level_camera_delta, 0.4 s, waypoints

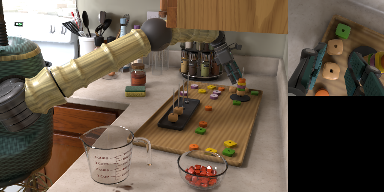R 435 495 1550, 48 86 -15, -28 -1 -96, 43. Base. Camera 1490, 0 36 93, 100 0 0

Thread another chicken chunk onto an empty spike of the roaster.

R501534499 B500500500
